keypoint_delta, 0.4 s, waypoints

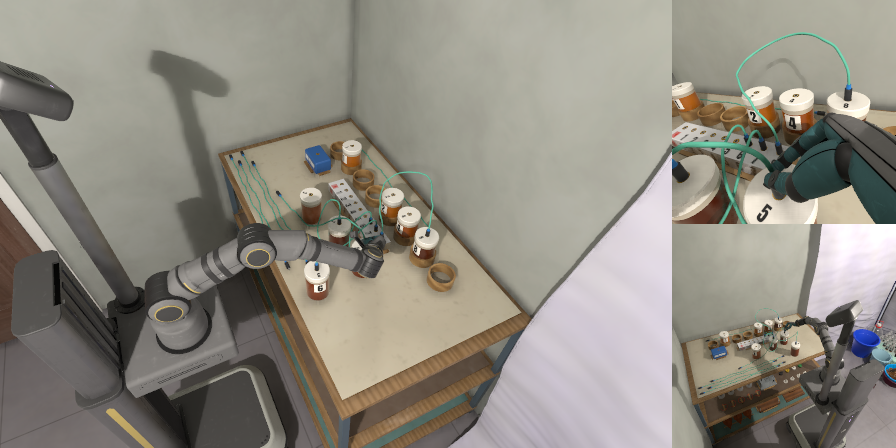R 98 1021 884, -44 62 65, 86 8 51, 0, tips 13 32 104, 14 46 106, 6 36 56. Base. Camera 1187, 0 73 68, 100 0 0

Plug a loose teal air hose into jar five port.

R499508500499501500499501501t502524488i505474486m500501496 B500500500
